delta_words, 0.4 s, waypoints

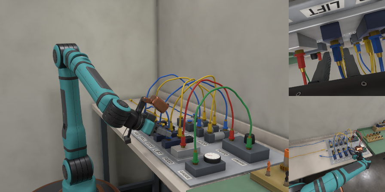R 77 369 1022, 81 47 35, -39 -1 92, 26. Camera 453, 0 21 98, 100 2 0

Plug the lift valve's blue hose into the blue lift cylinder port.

R left 70 up 50 away 10 tipaway 0
